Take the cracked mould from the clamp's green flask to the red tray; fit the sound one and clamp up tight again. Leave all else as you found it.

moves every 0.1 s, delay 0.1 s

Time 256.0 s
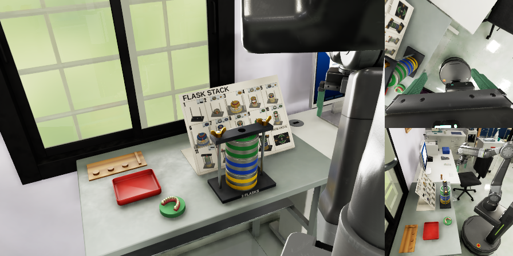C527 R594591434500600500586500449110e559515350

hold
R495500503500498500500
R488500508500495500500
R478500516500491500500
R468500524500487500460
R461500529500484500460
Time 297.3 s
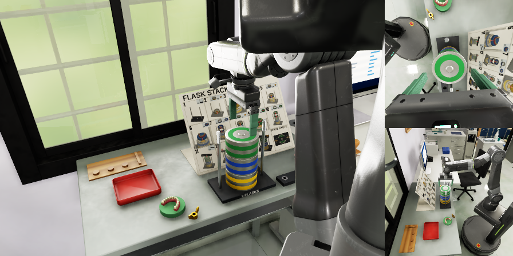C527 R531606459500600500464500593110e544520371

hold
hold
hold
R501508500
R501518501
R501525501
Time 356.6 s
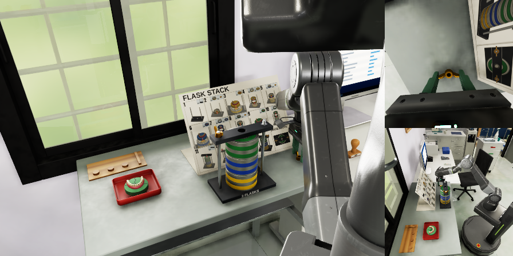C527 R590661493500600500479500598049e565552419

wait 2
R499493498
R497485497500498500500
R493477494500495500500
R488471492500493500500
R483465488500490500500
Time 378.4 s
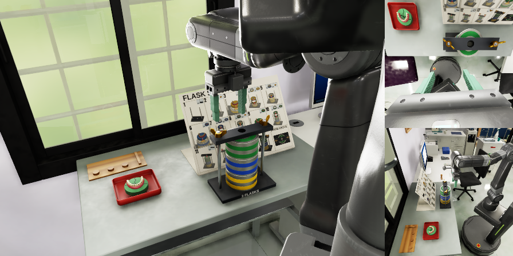C527 R518585436501600500590499544070e548515350

hold
hold
hold
hold
hold
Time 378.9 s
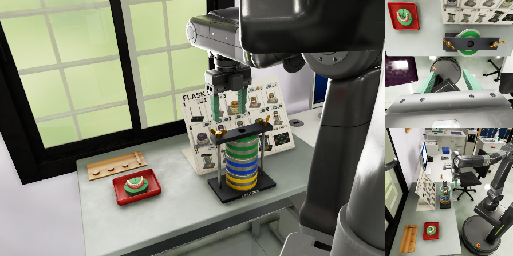C527 R518585436501600500590499544070e548515350

done
